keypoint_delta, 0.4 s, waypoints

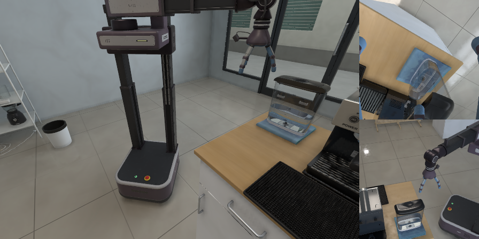R 318 203 758, 0 100 0, 81 0 59, 142, tips 0 -82 147, 71 41 147, -71 41 147. Camera 482, -1 52 85, 100 2 0

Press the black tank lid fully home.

R476500513499500501499501501t500500500i499499500m500500500
